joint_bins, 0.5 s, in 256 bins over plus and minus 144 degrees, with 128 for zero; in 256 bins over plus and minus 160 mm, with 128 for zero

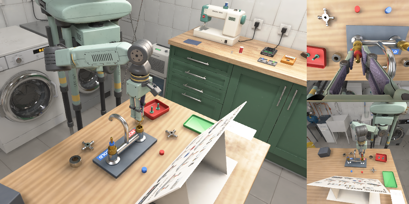R joints 63 112 -73 94 -67 104 19, 703 -96 141, 1 -1 -100, 31 -95 1, 17. Torso joints 600. Base. Camera 1291 -498 681, -65 52 -56, 59 80 6

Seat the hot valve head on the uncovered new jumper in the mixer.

128 127 127 129 127 127 128 0 128 128 128 128
